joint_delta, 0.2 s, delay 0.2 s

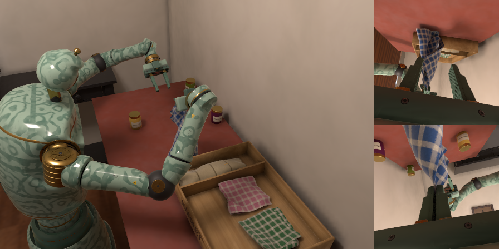R joints 94 33 -38 85 -104 109 111, 567 -109 282, 0 83 -56, -100 1 0, 2. L joints 101 52 -65 95 150 -83 -25, 560 147 214, 7 -81 -58, 100 2 9, 45. Torso joints 198. Base. Camera 239 -1020 906, 28 75 -60, 93 -35 -1

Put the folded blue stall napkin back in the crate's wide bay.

R490507512529484476555498 L500496497519470533524515 B500500500
